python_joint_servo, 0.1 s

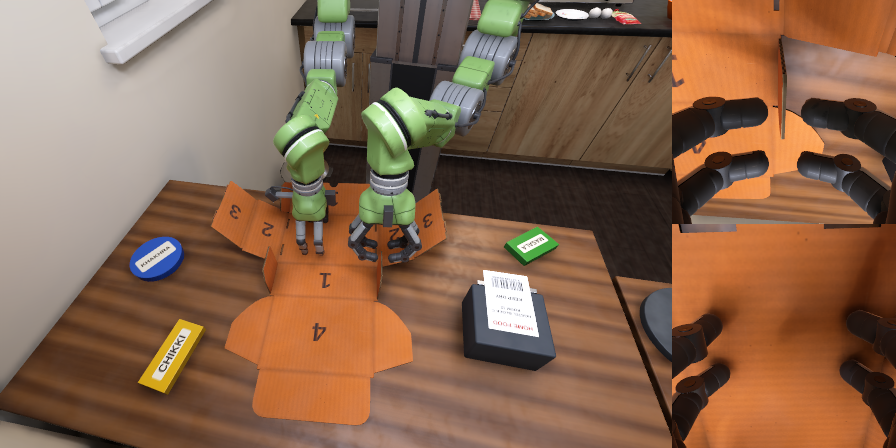R joints -14 -2 81 18 139 120 -43, 537 -83 17, 0 0 -100, -96 -28 0, 77, tips 19 -46 147, 18 47 147, -18 47 147, -18 -47 146. L joints -15 11 52 56 120 138 66, 596 88 92, 21 7 -97, -28 96 0, 18, tips 19 17 130, 18 -17 130, -18 -17 130, -18 17 130. Torso joints 685. Base. Camera 945 148 597, -59 -26 -76, -35 93 -4
right.servo_j([-0.242, -0.031, 1.409, 0.315, 2.430, 2.098, -0.755])
right.gripper.move(0.077)
right.move_thumb(0.019, -0.046, 0.147)
right.move_index(0.018, 0.047, 0.147)
right.move_middle(-0.018, 0.047, 0.147)
right.move_ring(-0.018, -0.047, 0.146)
left.servo_j([-0.265, 0.187, 0.904, 0.984, 2.101, 2.407, 1.155])
left.gripper.move(0.018)
left.move_thumb(0.019, 0.017, 0.130)
left.move_index(0.018, -0.017, 0.130)
left.move_middle(-0.018, -0.017, 0.130)
left.move_ring(-0.018, 0.017, 0.130)
torso.move(0.685)
base.move(0.000, 0.000, 0.000)

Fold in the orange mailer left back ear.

right.servo_j([-0.241, -0.052, 1.373, 0.340, 2.459, 2.042, -0.727])
right.gripper.move(0.062)
right.move_index(0.018, 0.035, 0.148)
right.move_middle(-0.018, 0.039, 0.147)
right.move_ring(-0.018, -0.043, 0.147)
left.servo_j([-0.221, 0.349, 0.754, 0.908, 2.202, 2.290, 1.207])
left.gripper.move(0.017)
left.move_ring(-0.018, 0.016, 0.130)
torso.move(0.684)
